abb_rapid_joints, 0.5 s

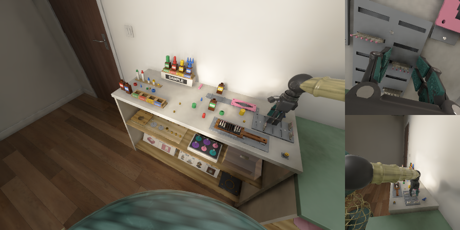R joints 123 59 42 97 -75 -69 -42, 747 -477 36, 1 0 -100, 94 -34 1, 57. Torso joints 593. Base. Head 10 45. Camera 130 12 593, 69 12 -71, 17 -99 0
MoveAbsJ [123.1,59.1,41.6,96.6,-75.4,-69.4,-42.3], vmax, fine, tool0;
g_MoveTo 56.9;
Set_torso [592.5];
Set_base [0.0,0.0,0.0];
Set_head [9.6,45.3];

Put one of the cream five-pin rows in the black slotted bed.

MoveAbsJ [123.0,59.1,41.5,96.5,-75.4,-69.3,-42.4], vmax, fine, tool0;
g_MoveTo 29.9;
Set_base [0.1,0.0,0.0];
